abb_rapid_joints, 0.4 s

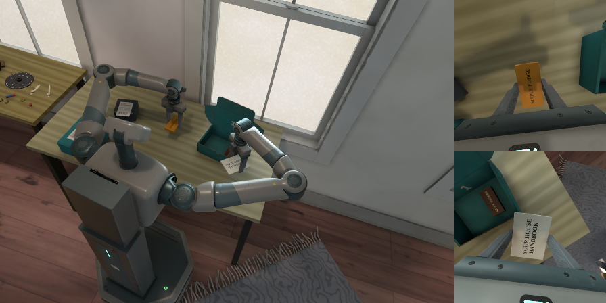R joints 114 63 -102 129 105 -91 102, 451 -319 924, 0 0 -100, -61 -79 1, 94. L joints 100 31 -96 106 97 -87 75, 575 116 871, 0 0 -100, 1 -100 0, 59. Torso joints 569. Base. Camera -481 -553 2178, 60 19 -77, 42 -90 11
T_ROB_R: MoveAbsJ [114.2,63.2,-101.6,128.8,104.6,-91.4,102.1], vmax, fine, tool0;
T_ROB_R: g_MoveTo 93.9;
T_ROB_L: MoveAbsJ [99.9,30.9,-96.2,106.2,97.4,-86.7,75.5], vmax, fine, tool0;
T_ROB_L: g_MoveTo 58.7;
Set_torso [569.2];
Set_base [0.0,0.0,0.0];

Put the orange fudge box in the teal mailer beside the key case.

T_ROB_R: MoveAbsJ [114.3,63.3,-101.5,128.8,104.8,-91.5,102.1], vmax, fine, tool0;
T_ROB_R: g_MoveTo 90.0;
T_ROB_L: MoveAbsJ [101.0,15.0,-94.2,95.9,100.2,-87.7,79.9], vmax, fine, tool0;
T_ROB_L: g_MoveTo 54.2;
Set_base [-0.1,0.1,0.0];
